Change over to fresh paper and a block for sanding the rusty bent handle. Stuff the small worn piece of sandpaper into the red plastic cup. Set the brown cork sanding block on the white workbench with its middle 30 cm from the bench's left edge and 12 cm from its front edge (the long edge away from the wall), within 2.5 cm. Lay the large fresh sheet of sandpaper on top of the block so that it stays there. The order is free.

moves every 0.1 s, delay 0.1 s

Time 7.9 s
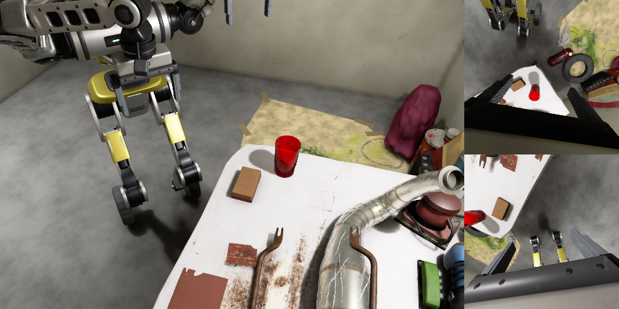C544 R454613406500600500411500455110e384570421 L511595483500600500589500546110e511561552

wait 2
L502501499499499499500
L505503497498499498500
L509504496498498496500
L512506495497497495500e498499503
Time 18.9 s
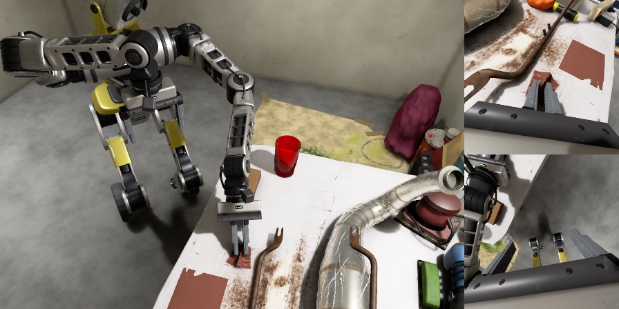C544 R453633406500600500411500455110e384590421 L505692357505562422400500493014e505644471

hold
L500507502502500500493
L500498503501500500495
L500488507
L500482509
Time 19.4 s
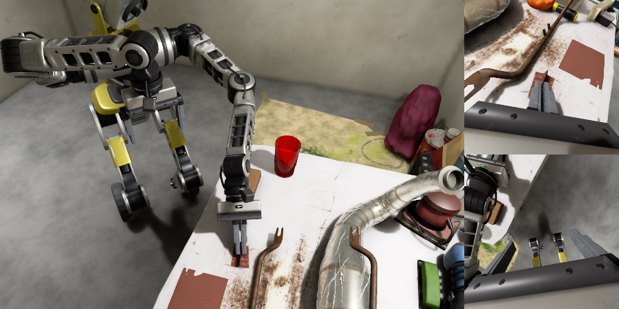C544 R454633406500600500411500455110e384590421 L505691358505562422400500493008e508643472

L500488505
hold
L500500500500500500500
hold
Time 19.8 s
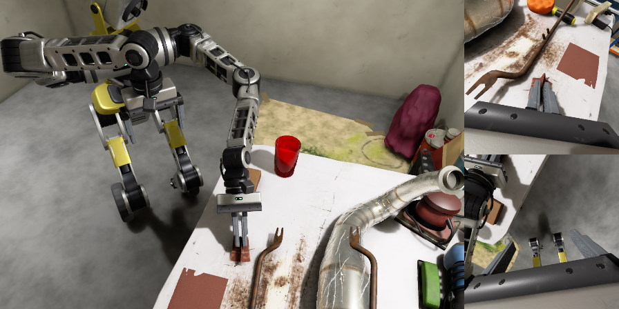C544 R454633406500600500411500455110e384590421 L504686360505563422400500493007e510641474

hold
R500500500 L500497502500500500493
L502483511502499501500
L506469521504497502500
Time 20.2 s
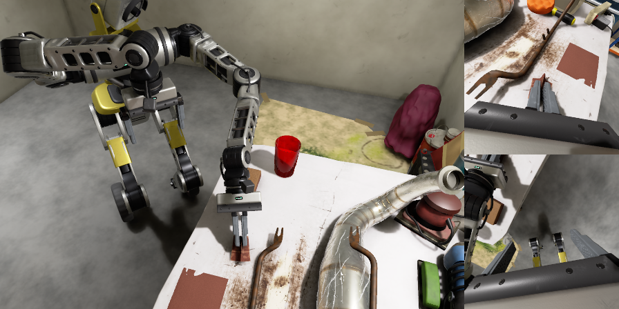C544 R454633406500600500411500455110e384590421 L505685361506563422400500493002e512639475

L512465530508494503500
L517470535511491504500
L520474537513490505500
L521476538514489506500
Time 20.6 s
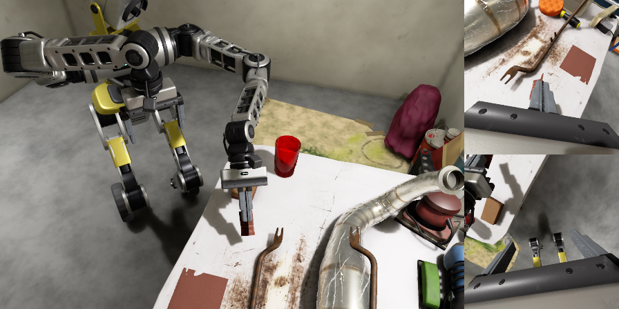C544 R454633406500600500411500455110e384590421 L510671374510572431402497482002e520629484

L521477538515489506500
L521477538515489506500
L520477538515490506500
L520477539514490506500
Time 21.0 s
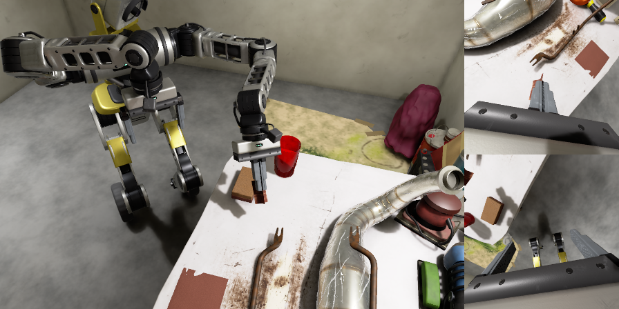C544 R454633406500600500411500455110e384590421 L520661391513586450406494466002e523621490

L521477540514489506500
L521479540515489506500
L521484542515489505500
L522491544513490505500
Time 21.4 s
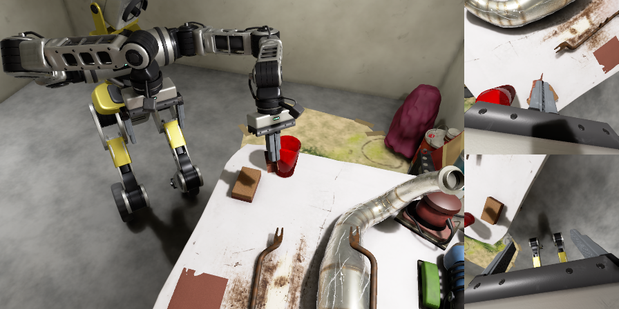C544 R454633406500600500411500455110e384590421 L528652408511595471413495451002e525616495

L521498543511491505500
L518503539510493504500e508498519
L514505532508495503500e506497517
L511505525506496502500e505500513
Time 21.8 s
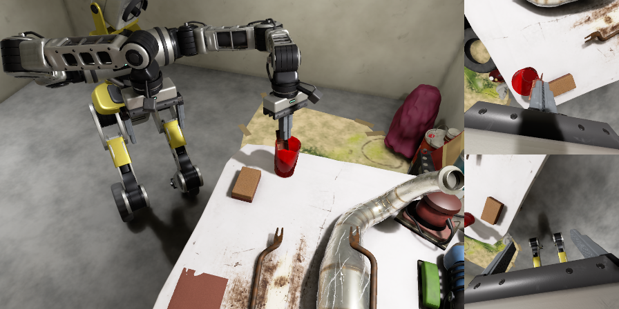C544 R454633406500600500411500455110e384590421 L537651425508599487420499440002e529615503

L507503515
L503501506502499500500
L501500501501499500500
hold
